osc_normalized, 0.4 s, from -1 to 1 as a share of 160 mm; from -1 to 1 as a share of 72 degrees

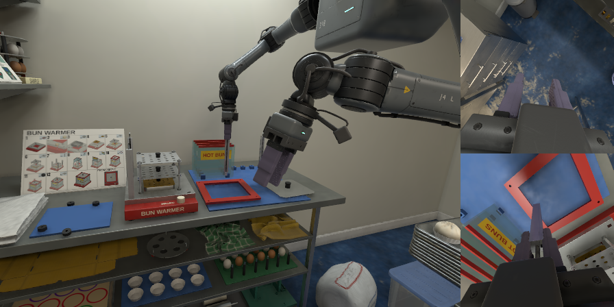R 303 -492 268, -1 -1 -100, 24 97 -1, 19. L 296 224 318, 34 0 -94, -67 -70 -25, 42. Base. Camera 429 677 482, -12 -96 -25, -99 11 5

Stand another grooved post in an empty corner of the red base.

[0.475, 0.517, 0.033, 0.001, 0.000, -0.364, 0.99, 0.000, 0.000, 0.000, 0.000, 0.000, 0.000, 0.11, 0.000, 0.000, 0.000]
